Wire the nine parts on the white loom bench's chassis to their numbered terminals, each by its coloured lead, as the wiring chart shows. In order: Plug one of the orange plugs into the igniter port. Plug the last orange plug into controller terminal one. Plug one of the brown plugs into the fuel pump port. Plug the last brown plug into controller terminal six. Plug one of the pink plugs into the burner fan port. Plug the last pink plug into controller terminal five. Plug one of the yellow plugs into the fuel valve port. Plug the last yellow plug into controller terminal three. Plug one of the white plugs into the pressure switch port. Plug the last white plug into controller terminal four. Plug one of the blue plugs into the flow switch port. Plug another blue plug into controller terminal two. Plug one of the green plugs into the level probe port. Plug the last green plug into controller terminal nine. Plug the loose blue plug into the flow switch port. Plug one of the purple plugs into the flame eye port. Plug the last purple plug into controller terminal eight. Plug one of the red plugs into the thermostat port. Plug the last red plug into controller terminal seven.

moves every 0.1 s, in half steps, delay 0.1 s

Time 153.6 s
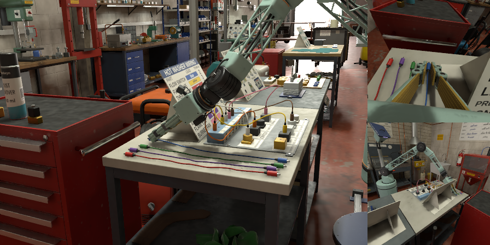C516 R472597577429561536545500589014e611462581

R541418470494500486500
R549424467491500478500
R549436467487500472500
R548446465486500468500
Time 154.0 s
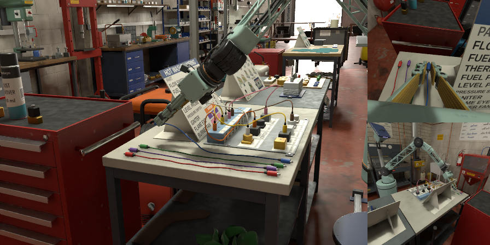C516 R481580570436570532545500589014e621448583

R552452467484500467500
R561454466483500465500
R571456467481500464500
R579462470481498461500
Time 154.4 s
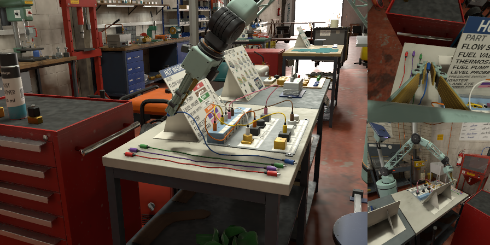C516 R493570563452584524545499589014e628441586

R585468475480498460500
R590474479481498458500
R593480485481500458500
R596486487481500458500
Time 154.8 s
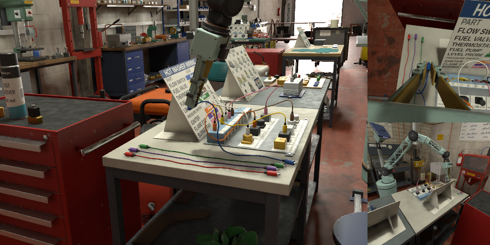C516 R509564559472595514544499590014e631436590

R596488493481500458500
R598492497480498457500
R599496498481498456500
R598500500481498456500
